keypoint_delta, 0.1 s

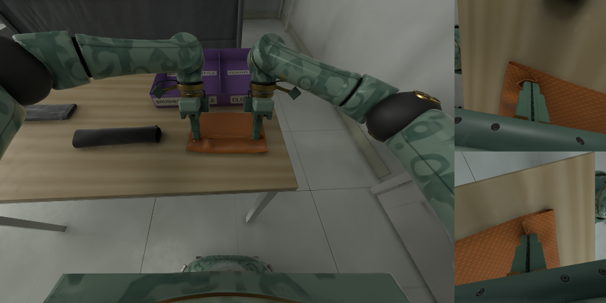R 89 378 305, -2 92 -39, 0 -39 -92, 2. L -97 379 308, 0 92 -39, 0 39 92, 1. Base. Head 0 57. Camera 401, 0 84 54, 100 0 0

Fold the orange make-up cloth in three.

R500499497500505512500502501 L500498496500506518500500499 B500500500 E499500
